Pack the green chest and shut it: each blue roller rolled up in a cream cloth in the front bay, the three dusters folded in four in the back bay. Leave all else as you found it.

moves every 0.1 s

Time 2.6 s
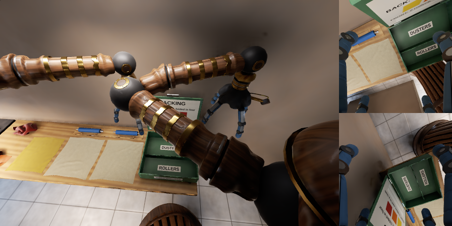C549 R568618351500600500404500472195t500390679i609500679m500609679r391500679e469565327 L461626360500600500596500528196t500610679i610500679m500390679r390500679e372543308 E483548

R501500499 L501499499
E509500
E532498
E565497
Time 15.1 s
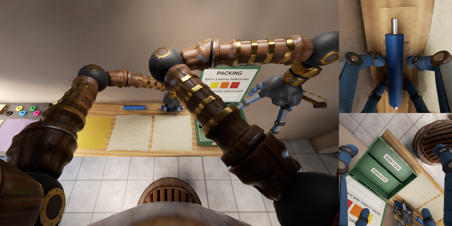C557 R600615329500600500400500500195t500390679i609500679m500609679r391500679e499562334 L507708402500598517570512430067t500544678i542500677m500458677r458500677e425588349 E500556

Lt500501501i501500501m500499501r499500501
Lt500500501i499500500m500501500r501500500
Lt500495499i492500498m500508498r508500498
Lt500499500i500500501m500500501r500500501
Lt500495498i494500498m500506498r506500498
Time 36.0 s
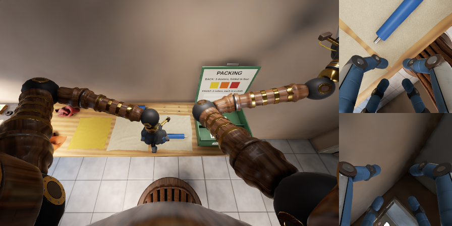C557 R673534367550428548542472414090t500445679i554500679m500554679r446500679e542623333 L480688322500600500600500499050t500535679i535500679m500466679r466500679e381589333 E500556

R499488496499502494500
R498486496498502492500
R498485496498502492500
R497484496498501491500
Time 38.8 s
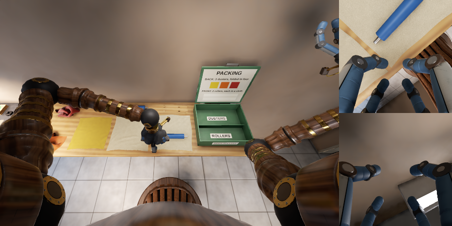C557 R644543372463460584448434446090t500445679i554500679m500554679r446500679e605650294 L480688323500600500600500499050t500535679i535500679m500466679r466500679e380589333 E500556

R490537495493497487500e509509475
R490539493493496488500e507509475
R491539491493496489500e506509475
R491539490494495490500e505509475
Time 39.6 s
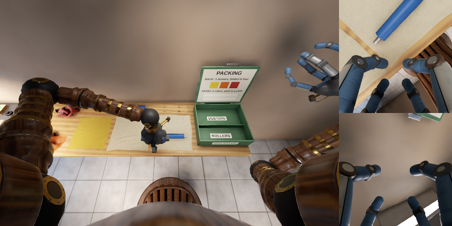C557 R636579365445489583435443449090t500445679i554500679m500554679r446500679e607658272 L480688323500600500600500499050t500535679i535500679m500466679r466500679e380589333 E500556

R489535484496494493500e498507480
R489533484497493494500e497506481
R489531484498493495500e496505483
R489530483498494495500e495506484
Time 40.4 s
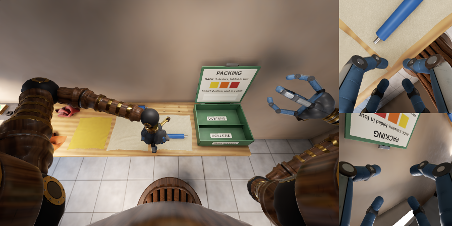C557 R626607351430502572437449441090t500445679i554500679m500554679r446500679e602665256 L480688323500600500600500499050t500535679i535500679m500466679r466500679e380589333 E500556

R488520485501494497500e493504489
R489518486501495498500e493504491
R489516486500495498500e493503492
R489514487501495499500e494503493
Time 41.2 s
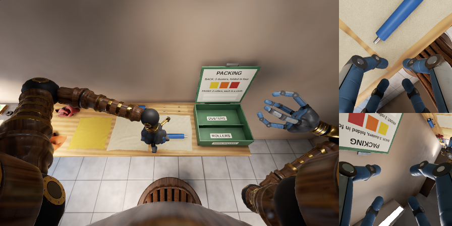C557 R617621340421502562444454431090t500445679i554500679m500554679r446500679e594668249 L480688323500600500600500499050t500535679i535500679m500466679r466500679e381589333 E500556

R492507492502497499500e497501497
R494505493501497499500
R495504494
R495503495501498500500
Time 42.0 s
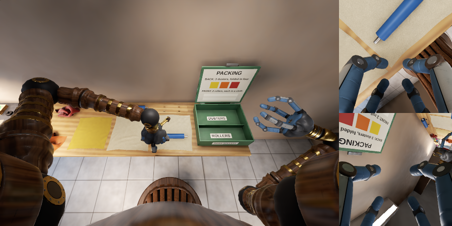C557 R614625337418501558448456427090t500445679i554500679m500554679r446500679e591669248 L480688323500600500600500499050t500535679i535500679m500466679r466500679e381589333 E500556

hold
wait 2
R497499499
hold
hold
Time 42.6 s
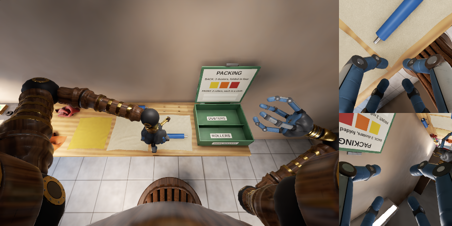C557 R613625337418501558448456427090t500445679i554500679m500554679r446500679e591669248 L480688323500600500600500499050t500535679i535500679m500466679r466500679e381589333 E500556

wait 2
R499498499501499499500
R498497500501499498500
R496497502501499497500
R494496504502498495500e509497499
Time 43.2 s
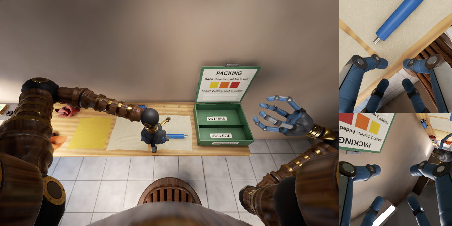C557 R613624337418503557447459426090t500445679i554500679m500554679r446500679e592669248 L480688323500600500600500499050t500535679i535500679m500466679r466500679e380589333 E500556

R493494506502497494500
R492493507503497492500
R489493508503496491500
R488492509504496489500e517494503
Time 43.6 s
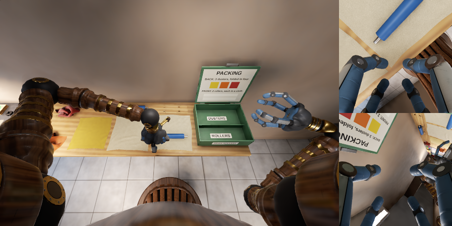C557 R609622341416510553447468422090t500445679i554500679m500554679r446500679e597667249 L480688323500600500600500499050t500535679i535500679m500466679r466500679e381589333 E500556

R486492510505495488500e520493503
R484491510506494487500e521491504
R482492511506493486500e522490506
R480492510506492485500e523489507
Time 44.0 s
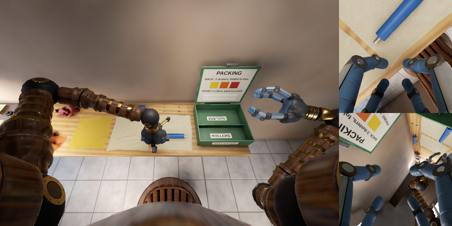C557 R603619346414524546450485415090t500445679i554500679m500554679r446500679e607663250 L480688323500600500600500499050t500535679i535500679m500466679r466500679e380589333 E500556

R479493510507491484500e525487507
R477494510508491483500e526486507
R476496508508490483500e526485508
R475497507509489482500e526483509
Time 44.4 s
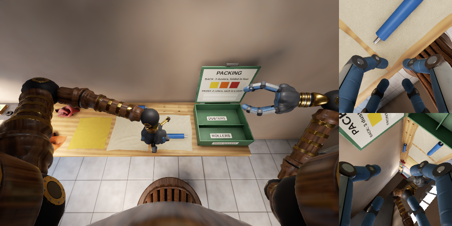C557 R593618350416541537462506408090t500445679i554500679m500554679r446500679e618657253 L480688323500600500600500499050t500535679i535500679m500466679r466500679e380589333 E500556

R474498506509487482500e526481510
R473501504509486482500e527480511
R474503502509486482500e527479511
R475504500510485482500e526477511
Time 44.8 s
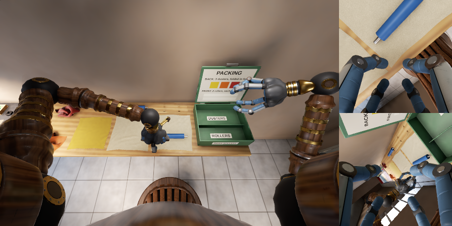C557 R582619352424559526487526404090t500445679i554500679m500554679r446500679e630648257 L480688323500600500600500499050t500535679i535500679m500466679r466500679e380589333 E500556

R475506498510484482500e525475511
R476509496509483482500e524474512
R477510494509482482500e524473513
R480511493508482483500e523472513
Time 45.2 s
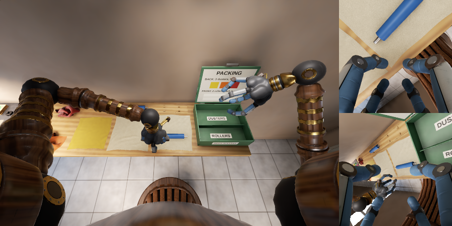C557 R573624351437576517521538410090t500445679i554500679m500554679r446500679e641637262 L480688323500600500600500499050t500535679i535500679m500466679r466500679e381589333 E500556

R482513491508482484500e521472513
R484514489507481485500e520472512
R486515487506481485500e518471513
R489515486506481485500e517470513
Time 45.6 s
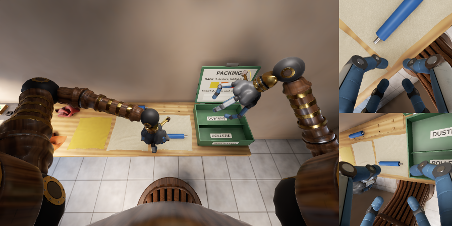C557 R566631347453588510555538425090t500445679i554500679m500554679r446500679e650624267 L480688323500600500600500499050t500535679i535500679m500466679r466500679e380589333 E500556

R491515486506481486500e515471512
R493515485505481487500e514471512
R495514484503481488500e512472513
R498514484503482489500e510473511
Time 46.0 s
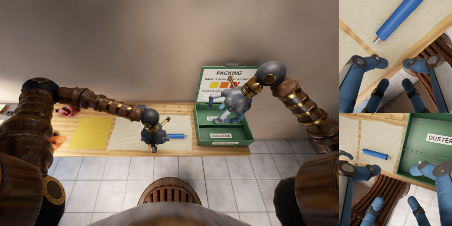C557 R564639340470595505580528448090t500445679i554500679m500554679r446500679e656612272 L480688323500600500600500499050t500535679i535500679m500466679r466500679e381589333 E500556

R500513484502483490500e510473510
R501512484502484490500e508474510
R502511485502485491500e506475510
R503510486501487492500e505478509
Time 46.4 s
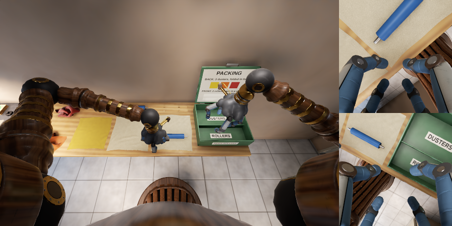C557 R565645334484599503594516471090t500445679i554500679m500554679r446500679e660601275 L480688323500600500600500499050t500535679i535500679m500466679r466500679e381589333 E500556

R504509486500488493500e503480509
R504507488500488493500e504480509
R504506489500489494500e503482508
R503505489500491495500e502487506
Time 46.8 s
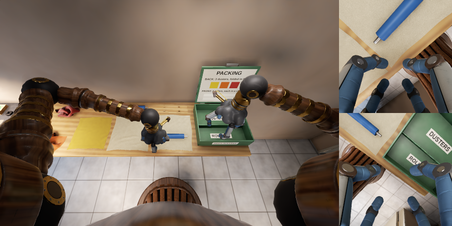C557 R568649329494600501599506488090t500445679i554500679m500554679r446500679e662592278 L480688323500600500600500499050t500535679i535500679m500466679r466500679e381589333 E500556

R503504491500493496500e501489505
R503503493499494497500e501489505
R502502494499496498500
R501501495500497498500
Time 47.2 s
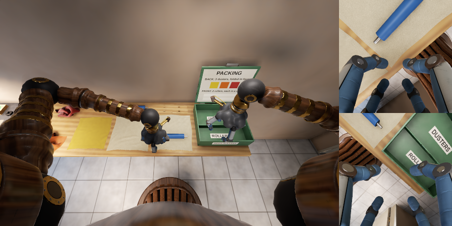C557 R570650326499600500600501497090t500445679i554500679m500554679r446500679e663588279 L480688323500600500600500499050t500535679i535500679m500466679r466500679e381589333 E500556

R500500497
hold
hold
Lt500501500i501500500m500499500r498500501
Lt500513504i517500505m500487504r481500506
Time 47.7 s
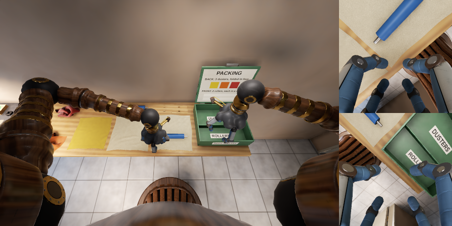C557 R570651325500600500600500499090t500445679i554500679m500554679r446500679e663587279 L480688323500600500600500499051t500535679i535500679m500465679r465500679e381589333 E500556

Lt500533507i545500507m500463507r441500505
Lt500557504i591500490m500449505r414500492
Lt500556498i590500477m500448499r412500475
Lt500540493i557500479m500456493r442500474
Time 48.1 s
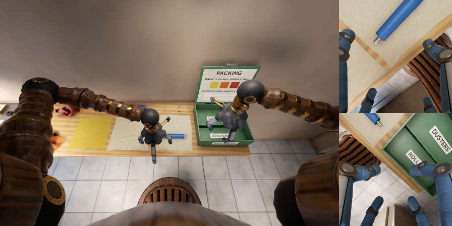C557 R570651325500600500600500499090t500445679i554500679m500554679r446500679e663587279 L480688323500600500600500499167t500597683i627500672m500410684r373500671e381589333 E500556

Lt500517495i522500487
Lt500508497i513500490r489500491
hold
Lt500503499
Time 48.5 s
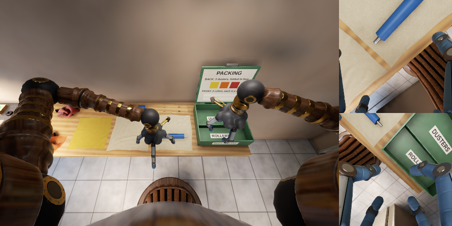C557 R570651325500600500600500499090t500445679i554500679m500554679r446500679e663587279 L480688323500600500600500499196t500609679i644500659m500391679r355500658e381589333 E500556

Li503500497
Ri502500500m500501500r498500500
Rt500491502i517500503m500510502r483500503
Rt500475504i546500502m500528504r454500502 Li503500497
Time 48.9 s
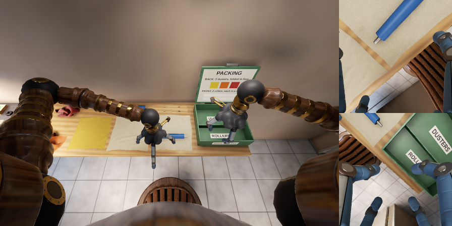C557 R570651325500600500600500499100t500440681i563500681m500559680r437500681e663587279 L480688323500600500600500499196t500610679i643500660m500390679r354500658e381589333 E500556

Rt500456501i566500492m500539502r434500492
Rt500457498i571500477m500540499r429500477
Rt500473497i548500478m500531496r452500478
Rt500487497
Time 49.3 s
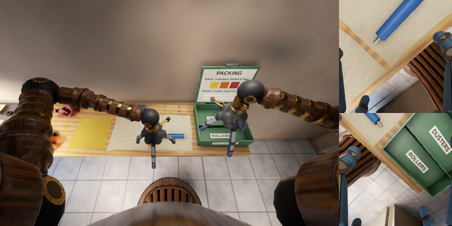C557 R570651325500600500600500499192t500393680i640500663m500605680r360500663e663587279 L480688323500600500600500499196t500610679i643500660m500390679r354500658e381589333 E500556

Rt500494498i510500492r490500492
hold
Rt500502499m500498499 Lt500497500i503500497m500503500
R496500498m500498500 Lt500495502i502500498m500507503r501500501
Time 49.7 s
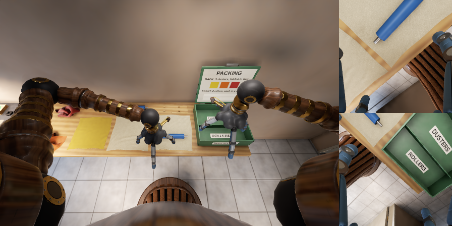C557 R570651325500600500600500499195t500391679i645500658m500607679r355500658e663587279 L480688323500600500600500499196t500608679i643500660m500392679r354500658e380589333 E500556

R493500498t500505500m500498500 Lt500497500i503500497m500502500r500500499
R492500498t500503501m500496501 Lt500499500i503500497m500501500r501500500
R492501499t500509503i496500504m500485504r504500504 L499500499t500496501i501500499m500507501r503500503
R491501498t500504500i501500500m500496500r499500500 Lt500499500i504500497m500500499r499500499
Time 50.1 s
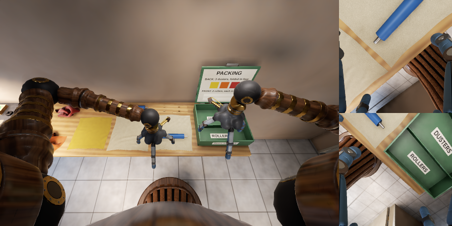C557 R567651325500600500600500499181t500398680i645500659m500599681r356500659e662588282 L480688323500600500600500499187t500604680i642500662m500398680r355500658e381589333 E500556

R490501498m500499499 Lt500497499m500502499
R490502498t500500498m500502497 Lt500498499m500501499
R490503498t500502499m500499498 Lt500497499m500503499
R490503498t500504500i501500499m500497499 L499500499t500496500m500504500
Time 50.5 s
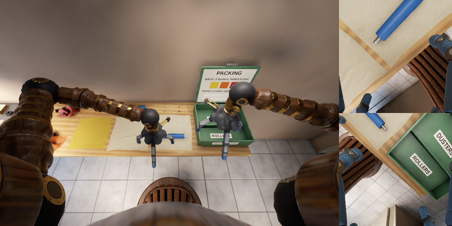C557 R563653325500600500600500499179t500400679i645500659m500599679r354500658e660589286 L480688323500600500600500499182t500601679i646500658m500400679r359500662e381589333 E500556

R489502498t500505500m500495500 Lt500496500m500504500
R488503498t500504500m500495500 Lt500497500m500504500
R488503498t500503500m500494500 Lt500495500m500504500
R488504498t500502500m500495500 L498500499t500498500m500504500
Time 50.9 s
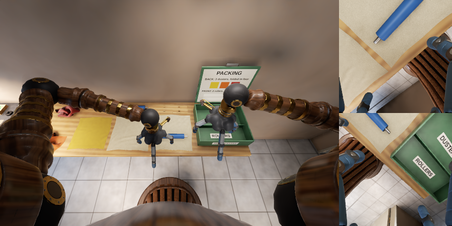C557 R558654324500600500600500499168t500405679i644500659m500593679r354500657e657591291 L480688323500600500600500499171t500595679i646500657m500405679r359500662e381589333 E500556

R488504498t500502500m500494500 Lt500495500m500504500
R488504498t500503500 Lt500493500m500504500
R488504497t500506500m500495500 Lt500495500m500504500
R488505497t500504500 L499500499t500493500m500504500
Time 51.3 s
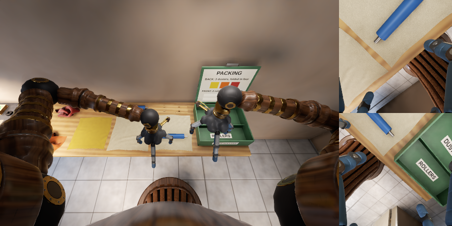C557 R553656324500600500600500499157t500410679i644500659m500587678r354500657e654593296 L480688323500600500600500499161t500589679i646500657m500409679r359500662e380589333 E500556

R487505498t500506500m500494500 Lt500497500m500504500
R487505498t500502500 Lt500494500m500505500
R488505498t500505500m500494500e489509510 L499500499t500498500m500505500
R488505498t500502500 L499501499t500494500m500505500
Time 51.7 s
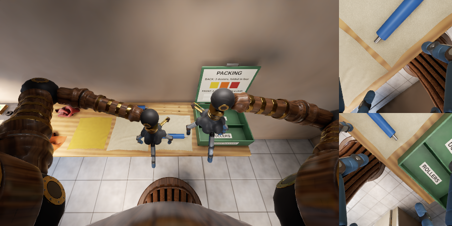C557 R548659323500600500600500499146t500415679i644500659m500581678r354500657e650596300 L480689323500600500600500499150t500584679i646500657m500415679r359500662e380589332 E500556

R488506498t500506500m500495500 Lt500497500m500505500
R488506498t500501500m500496500 Lt500494500m500505500
R489506497t500507500i499500500m500487500r503500503 L500500499t500497500m500505500
R489506497t500501500i502500498m500497500r501500500 Lt500494500m500505500
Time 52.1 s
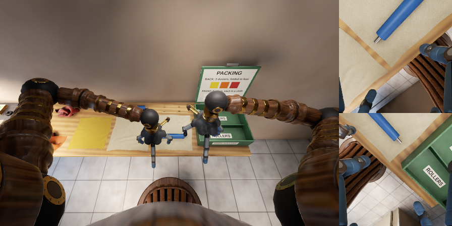C557 R543662323500600500600500499133t500420679i642500661m500573678r355500658e645599304 L480689323500600500600500499139t500578679i646500657m500420679r359500662e380589332 E500556

R489507498500500500500t500506500m500496500r500500499 Lt500497500m500505500
R489507499t500503500m500499500r498500498 L499500499t500494500m500505500
R489507498t500504500i502500498m500489500r501500501 L499501499t500493500m500505500
R490507498t500501500i503500497m500497500r499500500 Lt500496500m500505500
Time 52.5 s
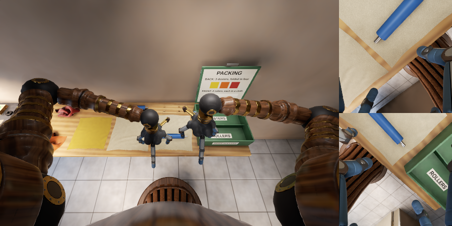C557 R538665323500600500600500499124t500424679i642500661m500567679r355500658e641602308 L479689323500600500600500499125t500571679i646500657m500426679r359500662e380589332 E500556

R490507498t500505500m500496500 Lt500496500m500505500
R491506498t500505500 L500500499t500496500m500505500
R491507498t500508500m500496500e493509503 L500501499t500495500m500505500
R492507498t500505500 Lt500495500m500505500
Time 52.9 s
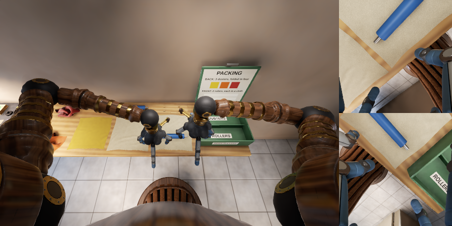C557 R535669322500600500600500499115t500431679i642500662m500565679r354500657e638605310 L479690323500600500600500499115t500566679i646500657m500432679r359500662e380590332 E500556

R492507498t500507500m500495500 L499500499t500495500m500505500
R493507499m500496500 L499500499t500495500m500505500
R493508499t500505500m500495500 L500501499t500495500m500505500
R494508499t500505500m500496500 Lt500495500m500505500
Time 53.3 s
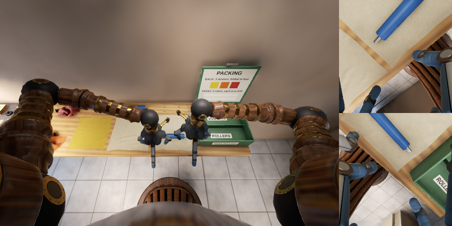C557 R532672322500600500600500499103t500437679i642500662m500560679r354500657e635607312 L479690323500600500600500499103t500560679i646500657m500437679r359500662e380590332 E500556

R495507498t500505500m500495500 L500500499t500495500m500505500
R496507498t500505500m500495500 L500500498t500496500m500505500
R496508499t500505500m500495500 L500501498t500495500m500505500
R497508499t500505500m500495500 L500501499m500505500
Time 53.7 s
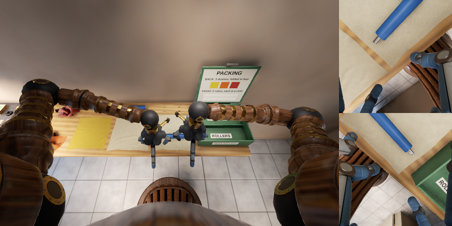C557 R530676322500600500600500499091t500443679i642500662m500554679r354500657e633609312 L479691322500600500600500499092t500554679i646500657m500443679r359500662e380590332 E500556

R497509499t500505500m500495500 L500502499t500495500m500505500
R497511499t500505500m500496500 L500503499m500505500
R497512499t500505500m500495500e497508497 L500504499t500495500m500505500
R498513499t500505500 L499504499m500505500
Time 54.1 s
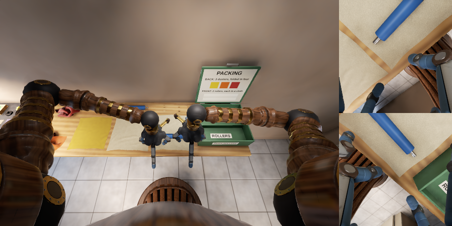C557 R529681322500600500600500499080t500450679i642500662m500549679r354500657e632612312 L480692323500600500600500499081t500549679i646500657m500449679r359500662e381591332 E500556

R498514498t500504499m500494499r501500501 L499505499t500495500m500505500
R497514499t500512496i501500499m500483495r504500503 L500505499m500505500
R498514499t500504500i504500496m500496500r500500499 L500506499t500495500m500505500
R498515499t500502501m500499501r499500499 L499506499m500505500
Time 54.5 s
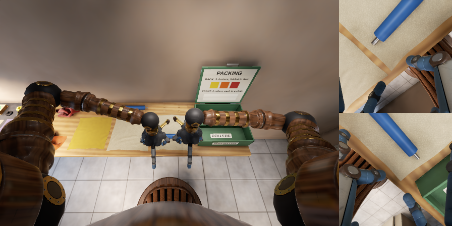C557 R528688322500600500600500499062t500458677i641500662m500539677r356500659e631614311 L479695322500600500600500499070t500543679i646500657m500454679r359500662e381592332 E500556

R498515499t500500502m500501503 L500506499t500497499i499500500m500504499r495500495
R498514499t500503501m500499501 L500506499t500492497i495500504m500511496r497500498
R498513499t500504500i505500495m500496500e498508497 L500506499t500495500i501500500m500505500r495500495
R499513499t500504500e498508496 L500505499
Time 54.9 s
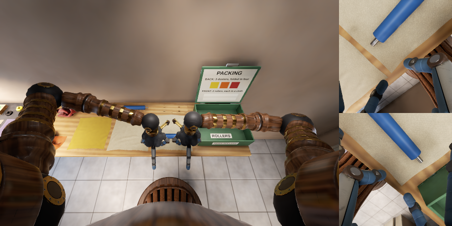C557 R527694322500600500600500499059t500460679i641500662m500539679r354500658e630616310 L479698323500600500600500499055t500537678i644500659m500462677r357500660e381594331 E500556

R499513499t500505499i504500496m500493498r502500502 L500505499t500499502m500500502
R499511499t500512495i501500499m500483493r506500505 L500505499t500497501m500503501
R499510499t500504501i506500495m500497501r500500499 L500505499t500495500m500505500r499500499
R500508499t500501502m500500503r498500498 L500503499m500505500
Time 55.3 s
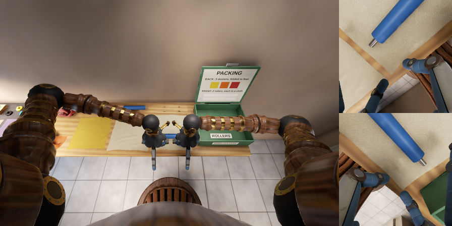C557 R527699322500600500600500499042t500468677i641500662m500529676r357500660e629619309 L479700323500600500600500499049t500533679i646500657m500465679r355500657e382595331 E500556

R500505499t500499503m500504504 L500502499t500497499m500504499
R500502499t500504498i501500499m500494498r501500501 Lt500494497i496500504m500509496r502500502
Rt500501500i501500499m500499500r499500500 Lt500500501i500501500m500502500r499500500
Lt500497499i498500501m500505498r501500502
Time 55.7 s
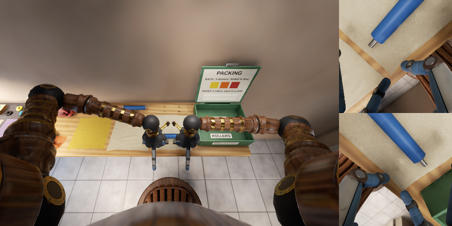C557 R527701322500600500600500499041t500469678i645500658m500529678r355500658e629619309 L479700323500600500600500499040t500530678i644500659m500470677r354500657e382596331 E500556

Lt500494498i496500503m500509497r506500505
Lt500502500i504500496m500498501r501500500
Rm500501500 Lt500504502i503500497r497500497
Li504500497r491500492
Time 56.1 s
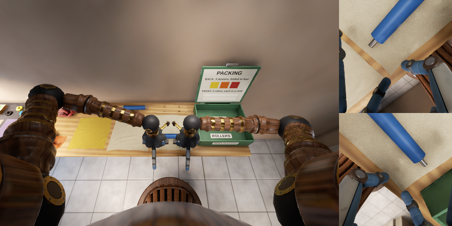C557 R527700322500600500600500499044t500468679i646500658m500531679r354500657e629619309 L479700323500600500600500499041t500531678i640500663m500470678r359500662e382596331 E500556

R500500499 Lt500502501i503500497
Li503500497m500499501r495500496
Li505500496
Li507500494r499500499
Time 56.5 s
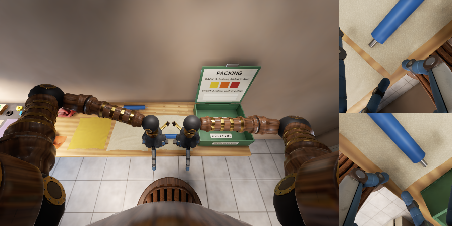C557 R527701322500600500600500499044t500468679i646500658m500531679r354500657e629619309 L479700323500600500600500499044t500532679i640500663m500468679r354500657e382596331 E500556

hold
R501502499 L500502499
R501506499 L501507499
R502510499 L502510499i502500498
